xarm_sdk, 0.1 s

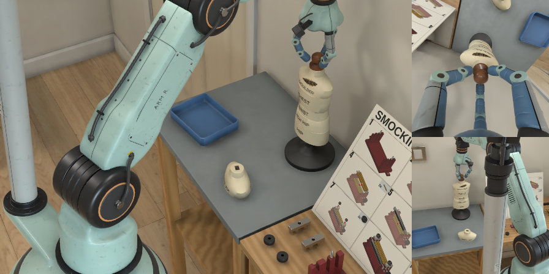R 588 50 307, 1 0 -100, 32 95 0, 33, tips 0 -24 146, 21 12 147, -21 12 146. Base. Camera -376 -808 1206, 44 60 -67, 78 -62 -4
arm.set_servo_cartesian([588.5, 50.3, 307.4, 179.8, 0.3, 161.6])
arm.set_gripper_position(195)
arm.move_thumb(0.0, -24.4, 146.5)
arm.move_index(21.0, 12.3, 146.6)
arm.move_middle(-21.3, 11.7, 146.4)
base.move(0.0, 0.0, 0.0)

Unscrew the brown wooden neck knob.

arm.set_servo_cartesian([588.5, 51.3, 307.4, 179.8, 0.3, 136.6])
arm.set_gripper_position(196)
arm.move_thumb(0.0, -23.6, 146.4)
arm.move_index(20.8, 12.1, 146.5)
arm.move_middle(-21.4, 11.8, 146.4)
